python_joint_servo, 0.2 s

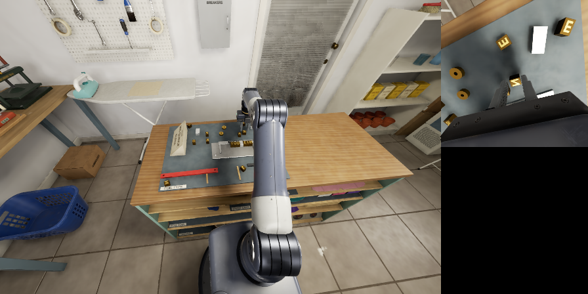R joints 7 62 42 0 76 -1, 683 -79 49, 0 0 -100, -11 -99 0, 31. Torso joints 512. Base. Head -6 49. Camera 20 145 655, 66 -7 -75, -11 -99 0
arm.servo_j([0.127, 1.087, 0.728, 0.001, 1.327, -0.019])
arm.gripper.move(0.031)
torso.move(0.512)
base.move(0.000, 0.000, 0.000)
head.move(-0.111, 0.849)

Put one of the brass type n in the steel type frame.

arm.servo_j([0.127, 1.099, 0.739, 0.001, 1.303, -0.019])
